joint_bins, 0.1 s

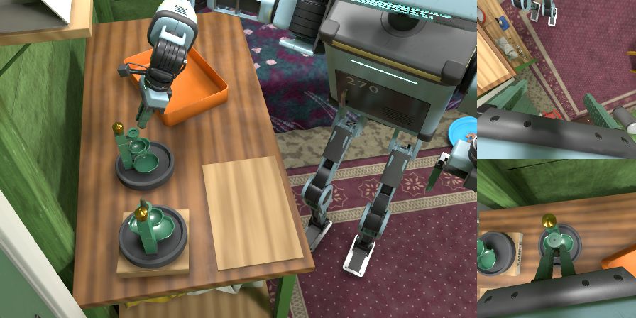R joints 147 77 -117 108 -108 81 73, 513 -504 996, 35 -29 -89, -65 -76 0, 14. L joints -7 133 53 108 126 -87 49, 440 263 1124, 0 0 -100, 0 100 0, 110. Torso joints 404. Base. Camera 1113 161 1880, -54 -33 -77, -52 85 0

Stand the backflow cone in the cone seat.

127 126 128 124 129 127 126 26 128 128 128 128 128 128 128 255 128 128 128 128
